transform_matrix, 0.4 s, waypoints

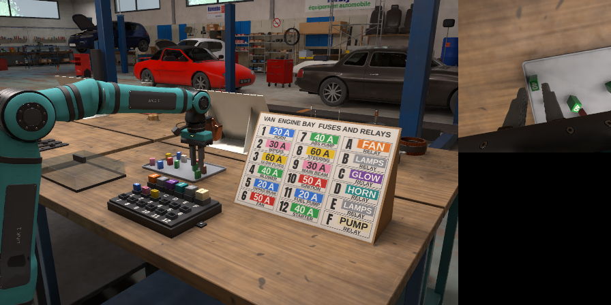R 730 -32 65, 0 0 -100, -10 99 0, 24. Base. Camera -164 -961 483, 72 63 -28, 65 -76 -1
matrix: -0.995 -0.103 0.001 0.730 -0.103 0.995 -0.001 -0.032 0.000 -0.001 -1.000 0.065; gripper: 0.024
base: 0.000 0.000 0.000

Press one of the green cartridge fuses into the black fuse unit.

matrix: -0.995 -0.103 0.005 0.731 -0.103 0.995 0.000 -0.032 -0.005 0.000 -1.000 0.061
